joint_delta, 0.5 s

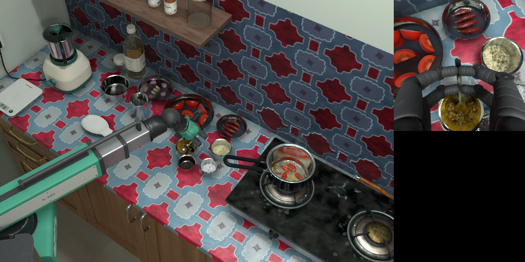R joints 63 77 77 3 -57 88, 404 -682 862, 28 -47 -84, -88 -48 -3, 0, tips 18 -9 129, 18 6 129, -18 9 130, -18 -8 131. Torso joints 737. Camera -875 -470 2481, 62 -10 -78, -16 -99 0

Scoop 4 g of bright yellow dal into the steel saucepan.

R500500500500501500501t500500500i500499500m500496498r500505497
